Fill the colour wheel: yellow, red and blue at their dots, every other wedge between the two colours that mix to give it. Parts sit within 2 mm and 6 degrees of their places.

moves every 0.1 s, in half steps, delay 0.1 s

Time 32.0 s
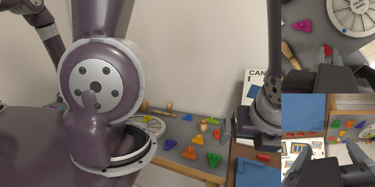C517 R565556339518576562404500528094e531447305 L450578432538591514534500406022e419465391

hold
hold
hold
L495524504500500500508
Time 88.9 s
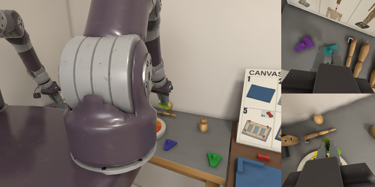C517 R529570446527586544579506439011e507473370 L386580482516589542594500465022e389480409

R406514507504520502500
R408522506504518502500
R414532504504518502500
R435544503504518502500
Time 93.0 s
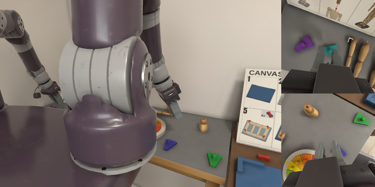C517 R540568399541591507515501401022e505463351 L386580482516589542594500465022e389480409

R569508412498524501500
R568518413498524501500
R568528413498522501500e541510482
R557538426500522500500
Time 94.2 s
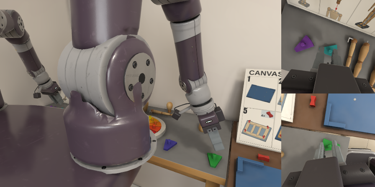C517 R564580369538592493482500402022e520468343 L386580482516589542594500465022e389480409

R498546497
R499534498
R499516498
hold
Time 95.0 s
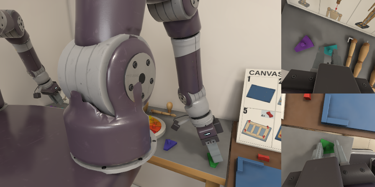C517 R564590369538592493482500402031e522476345 L386580482516589542594500465022e389480409

R499498498
hold
R499494498500498500500
R492474509502488499500
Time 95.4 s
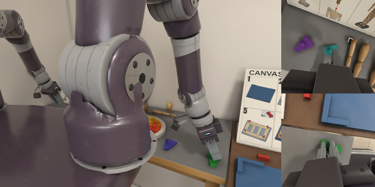C517 R563590369538592493482500402012e522476345 L387580482516589542594500465022e389480409

R479454523502480499500
R459444542502476499500
R442446563503474500500
R431456575503474500500
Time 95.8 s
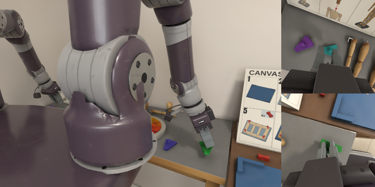C517 R557580376540592500497502400012e517470344 L386580482516589542594500465022e389480409

R426466579503474500500
R423472581504472502500
R423478581504472502500
R422484582504474502500
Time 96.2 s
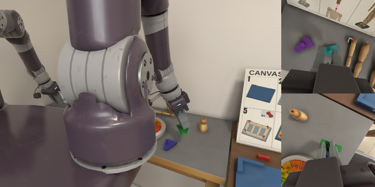C517 R541573393539591510517504402012e507464347 L386580482515589542594500465022e389480409

R420486584504474502500
R422490582504472502500e467502539 Le500504500
R422494582504472502500
R420500584504474502500
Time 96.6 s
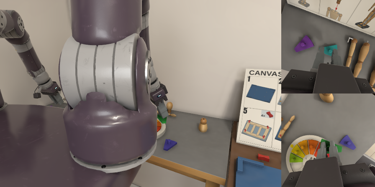C517 R524571411536591519536505407012e500464354 L386580482516589542594500465022e389480409

R420502584504474502500
R420506584506472501500
R420514584506472501500
R422526580505472504500
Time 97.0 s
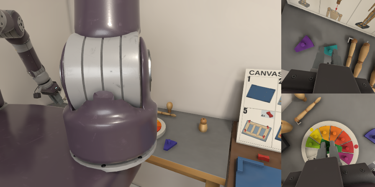C517 R507572429531591528554507416012e492469363 L386580483515589542594500465022e389480409

R427536573505472504500
R446544555504472502500
R465546533504474502500
R483530515504484502500
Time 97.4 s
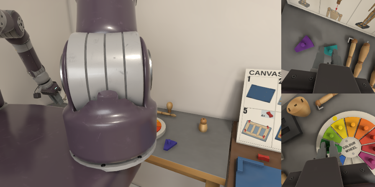C517 R493580443524591535569509428012e486479372 L386580483515589542594500465022e389480409

hold
hold
hold
hold
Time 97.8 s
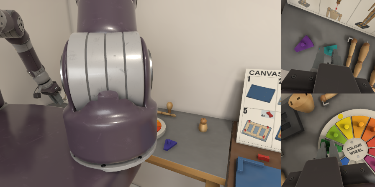C517 R492583444522590537572511432012e486482373 L386580482516589542594500465022e389480409

hold
hold
R503498498
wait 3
R502514499501498502500
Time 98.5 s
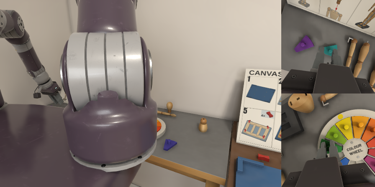C517 R492583445522590537572511432012e486482373 L386580482516589542594500465022e389480409

R503526498500498503500
R507518492498500501500
R507506490496500498500
R504502492494500495500
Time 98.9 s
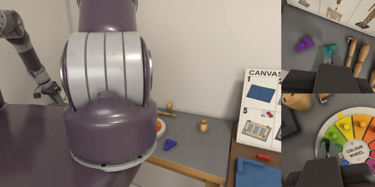C517 R493587444521591537573511432012e487485374 L386580483516589542594500465022e389480409

R502506496490500493500
R502508499488500494500
R500506500489500495500
R500504497495500496500
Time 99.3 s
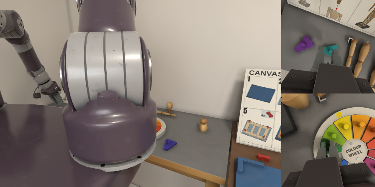C517 R493588444525592529573502432011e486486377 L386580483516589542594500465022e389480409

hold
R500502497
hold
R500502497500500500511 L502498499500500500509
hold
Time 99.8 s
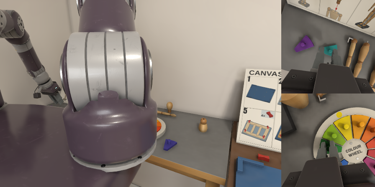C517 R493588444526592528573500432011e485487377 L386580482516589542594500465022e389480409

R502500499
L500496497
R503496498 L499496498500496500500
R513476491 L491490502500484500500
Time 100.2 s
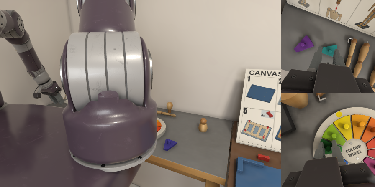C517 R493588444526592528573500432022e485488377 L386580483515589542594500466031e389480409

R527454483 L482482506500470500500
R550444466502500499500 L473480510500462500500
R573448451 L471488511500462500500
R584458446 L469492512501462502500
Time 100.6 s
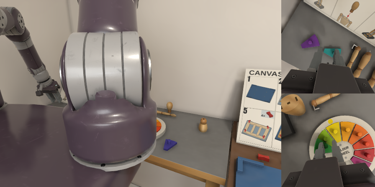C517 R500579439526592529573500432022e488479374 L382578485506589544599499488031e390477410

R590464444 L469496512501462502500
R591470441500500497500 L468498514501462502500
R591474441 L467498512501460502500
R592476440 L465500510501460502500
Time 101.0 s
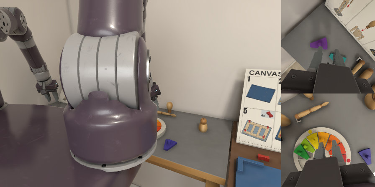C517 R519572428527592530573501432022e499468365 L375577488493589545599500516031e390477413

R594478439 L468504511501460502500
R592482440500502497500 L472508508501462502500
R586484445 L476512508501464502500
R554490465 L485508503501476502500
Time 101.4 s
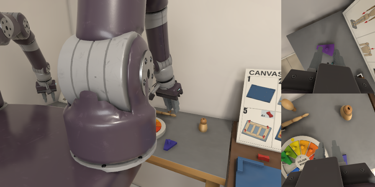C517 R539568415527591530573501432022e509462357 L368579491480589541590500544031e390481415

R521496487
hold
L499498498
R506496495500500500509 L500502500
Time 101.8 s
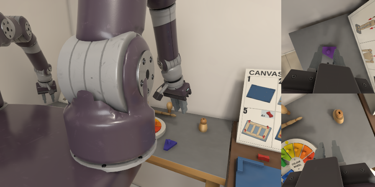C517 R544567413528591530573500432022e512460354 L367580491477589540587500550031e391484416

R538492474 L504522505
R573490451502500499500 L507542510
R591488441 L505542506
R592488440 L503530500
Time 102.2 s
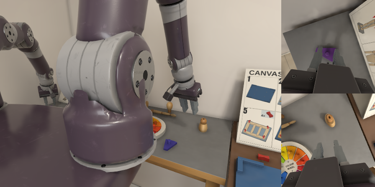C517 R554566406528591531573501432031e517458352 L368587493477589540587500550031e391489417

R591490441500500497500 L502516499
R587490443
R576490452 L500498497
R565494460
